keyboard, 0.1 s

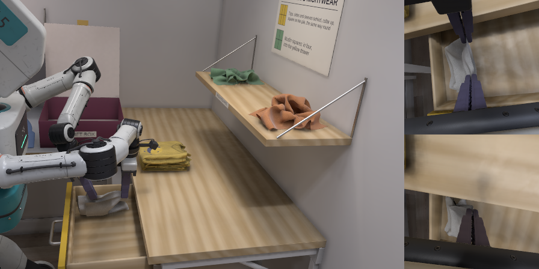R -207 716 1210, -8 99 11, 25 12 -96, 3. L -311 715 1183, 31 93 21, 26 13 -96, 2. Base. Camera 1504, 3 36 93, 100 -9 0

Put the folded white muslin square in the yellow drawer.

R> d3 f7 s9 k1 x1 L> d2 f7 s9 k1 x2
